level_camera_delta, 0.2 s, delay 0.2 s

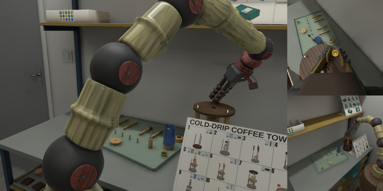R 333 279 958, -30 80 52, 86 0 51, 27. Base. Camera 1397, 1 28 96, 100 -2 0

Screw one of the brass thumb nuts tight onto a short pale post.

R500500500500536500495 B500500500
